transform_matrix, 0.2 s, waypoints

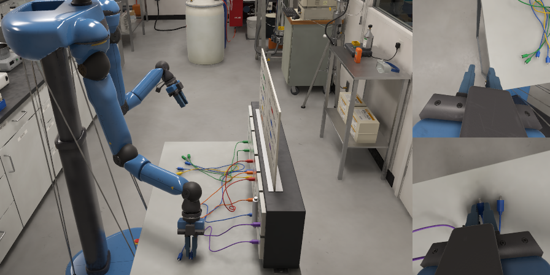R 383 -568 25, -7 -41 -91, -99 17 0, 13. L 407 352 203, 45 -20 -87, -42 -91 -1, 28. Base. Camera 366 -1627 1094, 7 87 -49, 100 -9 -3
right matrix: -0.149 -0.986 -0.072 0.383 -0.895 0.166 -0.415 -0.568 0.421 0.002 -0.907 0.025; gripper: 0.013
left matrix: 0.785 -0.422 0.454 0.407 -0.370 -0.907 -0.203 0.352 0.497 -0.008 -0.868 0.203; gripper: 0.028
base: 0.000 0.000 0.000

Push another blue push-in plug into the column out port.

right matrix: -0.086 -0.995 -0.043 0.390 -0.908 0.096 -0.407 -0.562 0.410 0.004 -0.912 0.061; gripper: 0.000
left matrix: 0.785 -0.422 0.454 0.407 -0.370 -0.907 -0.204 0.353 0.497 -0.008 -0.867 0.202
